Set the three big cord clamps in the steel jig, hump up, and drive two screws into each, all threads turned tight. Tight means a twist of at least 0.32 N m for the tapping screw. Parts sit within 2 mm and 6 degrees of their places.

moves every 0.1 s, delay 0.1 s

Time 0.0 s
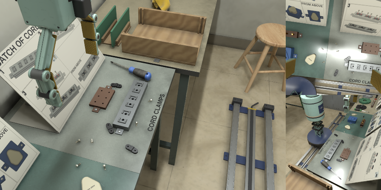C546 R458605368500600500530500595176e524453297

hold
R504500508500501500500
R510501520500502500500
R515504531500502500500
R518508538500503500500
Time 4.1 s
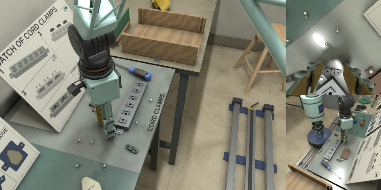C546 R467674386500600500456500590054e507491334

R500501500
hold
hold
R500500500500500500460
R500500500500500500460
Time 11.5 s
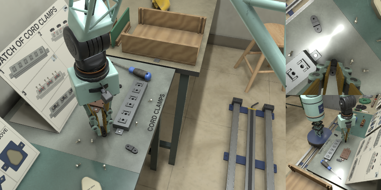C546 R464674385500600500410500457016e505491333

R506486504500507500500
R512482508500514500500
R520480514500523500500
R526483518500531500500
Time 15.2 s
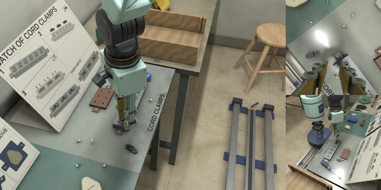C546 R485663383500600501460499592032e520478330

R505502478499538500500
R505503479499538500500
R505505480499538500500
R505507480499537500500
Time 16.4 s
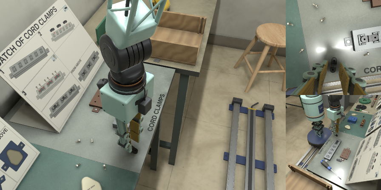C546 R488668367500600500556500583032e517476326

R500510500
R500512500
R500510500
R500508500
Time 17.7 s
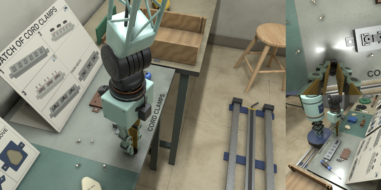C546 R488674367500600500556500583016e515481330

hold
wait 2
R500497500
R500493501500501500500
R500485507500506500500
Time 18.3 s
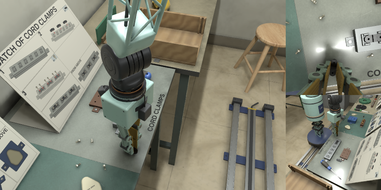C546 R488673367500600500556500583016e516480329

R500479516500513500500
R499479529500522500500
R498483540500530500500
R498489545500534500500
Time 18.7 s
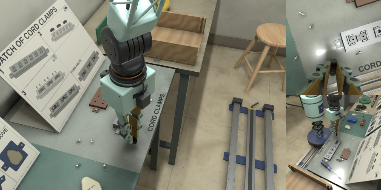C546 R488665377500600500576500565016e521477330

R498493546501535500500
R498496546502535500500
R499499546502535500500
R499502546502535500500
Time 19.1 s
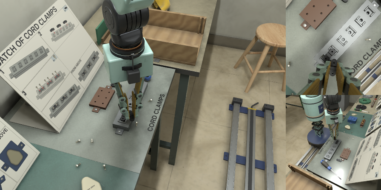C546 R488661397501600499599500517016e523484338

R498506544502533500500
R498509534502525500500
R499511521502515501500
R500507509503507501500
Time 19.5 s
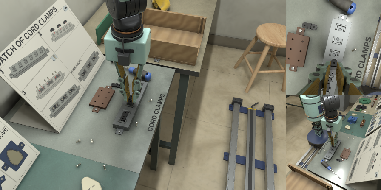C546 R487664414501600498596499474016e524492346

hold
hold
hold
R500501500
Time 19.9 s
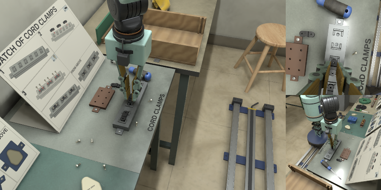C546 R487665415500600501595500470016e524492346

hold
R500502500
R500505500
R500507500
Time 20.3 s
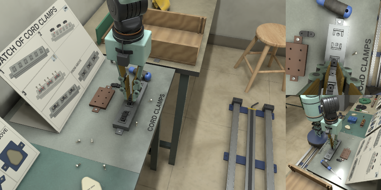C546 R487665415500600500595500470016e524492346

R500507500
R500505500
hold
R500502500
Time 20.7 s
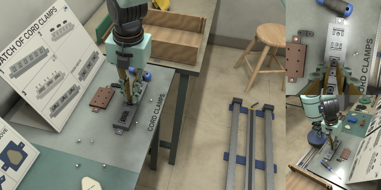C546 R487668415500600500595500470016e523494347

hold
hold
R500501500500500500516
hold
hold
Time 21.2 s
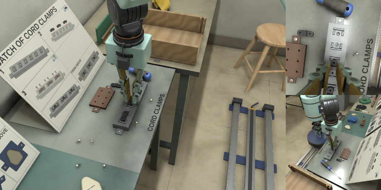C546 R487669415500600500595500470020e523494347

hold
hold
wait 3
R500496500
R499491501500498500500
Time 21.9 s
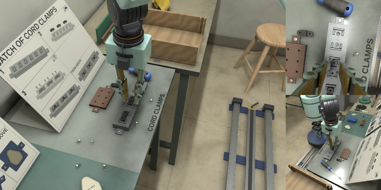C546 R487668415500600500595500470032e523494347

R496487506500488500500
R493487513500477500500
R490491517499468499500
R488495521500463500500
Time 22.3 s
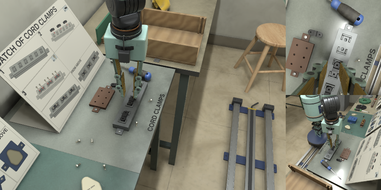C546 R485663419500600500600500494032e524493346

R487499522500461500500
R488500521500460500500
R487502521501460500500
R488503521501460501500
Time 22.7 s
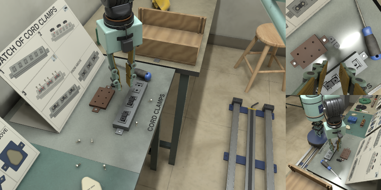C546 R479663429501600499581500559032e521501351

R487506522501460501500
R487508522501461501500
R489510518501467501500
R493511513501476501500
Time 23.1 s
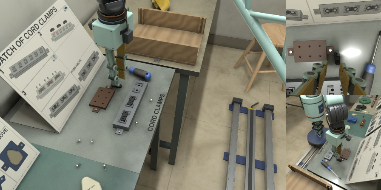C546 R474666438501600499536501593032e518510356

R496509507501486501500
R499504502
hold
R500500500
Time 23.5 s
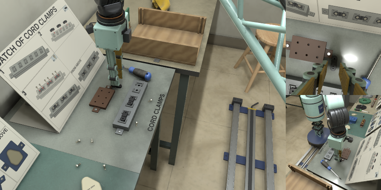C546 R473668440500600500524500597032e518513357

R500501500501500500493
R500504500
R500508500500501500500
R500511500
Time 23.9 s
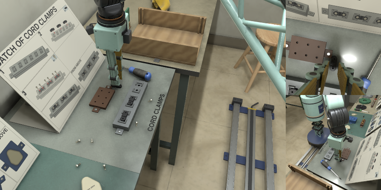C546 R473670440500600500524500597025e517513357

R500511500
R500508500
R500506500
R500504500
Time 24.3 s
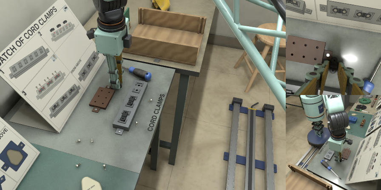C546 R473674440500600500525500597025e517516358

hold
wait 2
R500500500500500500475
hold
hold
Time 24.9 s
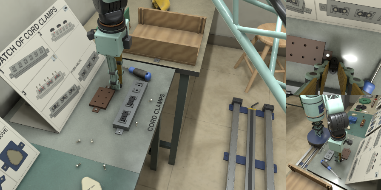C546 R473674440500600500525500597022e517516358

hold
hold
hold
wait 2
R500497500
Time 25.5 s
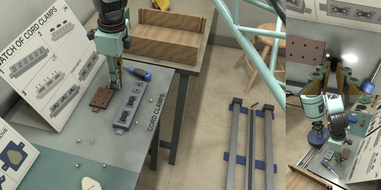C546 R473674440500600500525500597016e517516358

R501493499500502500500
R505487498500512500500
R510483496500523500500
R514483494500532500500
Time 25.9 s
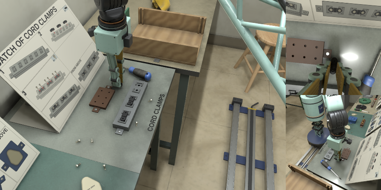C546 R475669439500600501542499591016e519511357

R516487493500538500500
R517491493499541500500
R518492492499541500500
R518494492499541499500
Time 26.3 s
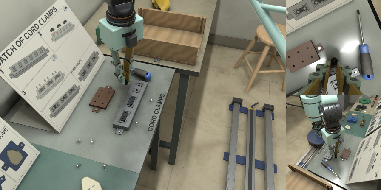C546 R482665436499600501587500550016e523503354

R518495493499542499500
R517498493499542500500
R517499493499540500500
R513504494499531500500
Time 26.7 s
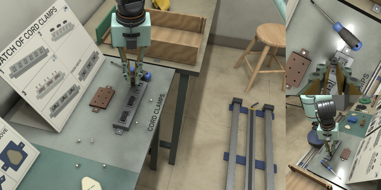C546 R490663433499600501599501489016e528499353

R508508496499520499500
R504506498500510499500
hold
hold
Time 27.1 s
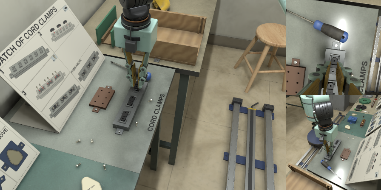C546 R492665431500600501595500470016e528499353

hold
R500504501
R500507501
R500507500
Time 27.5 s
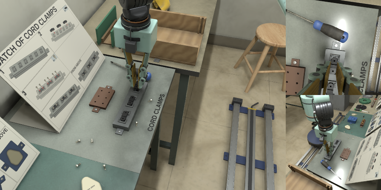C546 R492667431500600500595500470016e528500354

R500505500
R500503500
R500503500
R500501500
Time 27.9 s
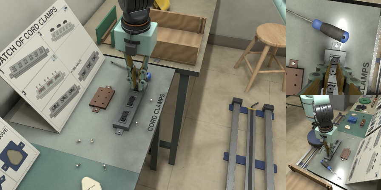C546 R493669431500600501595500470016e528501355

hold
hold
R500501500500500500516
hold
hold
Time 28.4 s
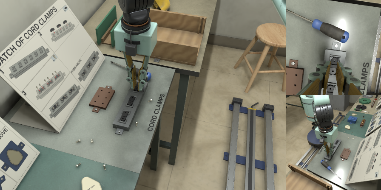C546 R492669431500600500595500470025e528501355

hold
hold
R500499500
hold
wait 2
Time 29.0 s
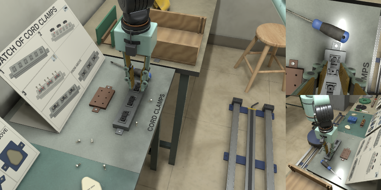C546 R492669431500600500595500470032e528501355

R500496500500500500486
R500492500500498500500
R503491498500487500500
R506494497500475500500
R508497495499468500500
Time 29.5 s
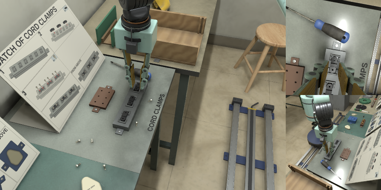C546 R493666431500600501599500484018e529498353

R509498495499464500500
R509499495500461500500
R509499494500461500500
R509500494500461499500
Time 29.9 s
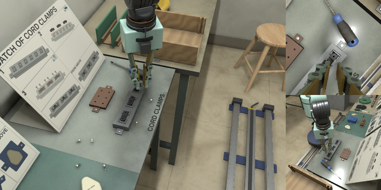C546 R497665429500600501592500539018e531496352

R509500495500461499500
R509501494499462500500
R509501494499462500500
R509501495500461499500
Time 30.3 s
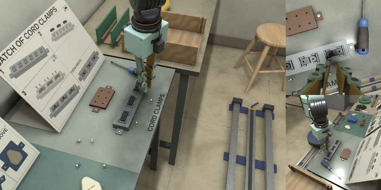C546 R501665426500600500554500584018e534494352

R510501495500461499500
R510502495500461500500
R509502495500462500500
R509503494500462499500
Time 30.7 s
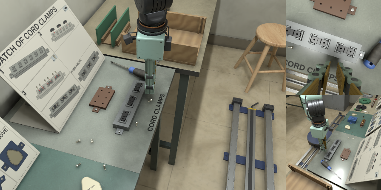C546 R505666424500600501497499600018e536492351

R507504496500468499500
R505505497499477500500
R503504498499487500500
hold
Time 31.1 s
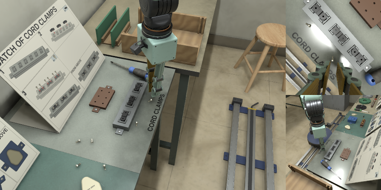C546 R508668422500600500455500589018e537492352

R500500499
hold
R500501500
R500506500
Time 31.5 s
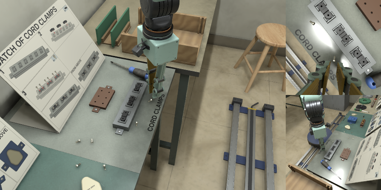C546 R508668422500600500454500589018e537492352

R500512500
R500515500
R500514500
R500512500
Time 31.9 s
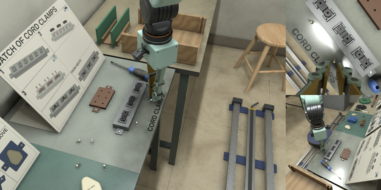C546 R508673422500600500454500589018e536495354

R500508500
R500504500
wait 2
R500502500500500500491
R500502500500500500491
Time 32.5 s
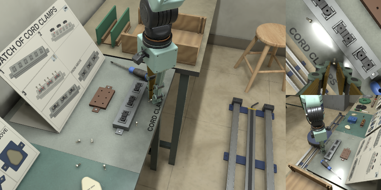C546 R508675422500600500454500589018e535497355

R500502500500500500491
hold
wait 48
R500498500
R500495499500502500500
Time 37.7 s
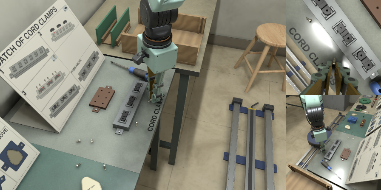C546 R508676422500600500454500589009e535497355

R498490497499512503500
R495488494498523506500
R494488492496532508500
R493491492494537509500
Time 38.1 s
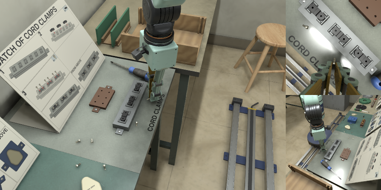C546 R507672420494600499477500597009e538493353

R494492492492539509500
R494493492491539509500
R494494493490539509500
R494495493488539509500
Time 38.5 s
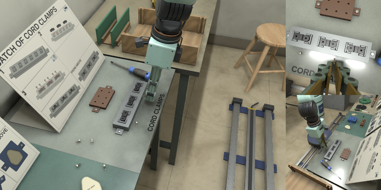C546 R504668416480598496535511593009e544490353

R494495493486538509500
R494495493485536509500
R495496493484535510500
R495496492482535510500
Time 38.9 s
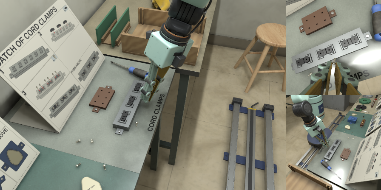C546 R501666413465594493576533556009e550490355

R495497493480533510500
R494497492480531510500
R493497492478529510500
R493496491477528511500
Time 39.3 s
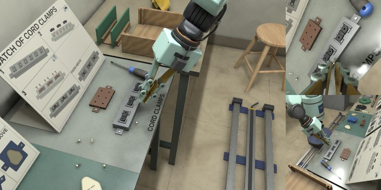C546 R499665409449585489585552501009e557493359

R493497492477526511500
R494497491477523512500
R493498491476521512500
R492499491474520512500
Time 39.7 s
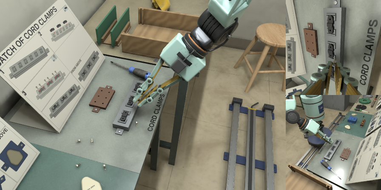C546 R495663406432571485568555452009e563500365

R491498489474517513500
R491499489474515514500
R491499488474514514500
R489500487473512513500
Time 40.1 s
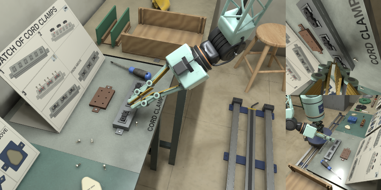C546 R491662401416551481543540419009e568512372

R487500486472510513500
R487502487473509513500
R490505489478506511500
R494507492485504508500
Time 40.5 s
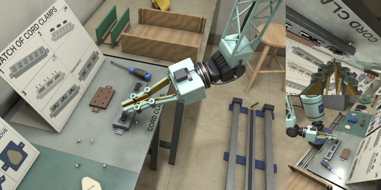C546 R486663395407529479525509404009e569527380

R497505495492502504500
hold
hold
R500501500
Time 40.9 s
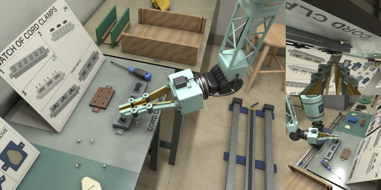C546 R485664394405522479522500402009e568531381

hold
hold
R500503501
R500507502
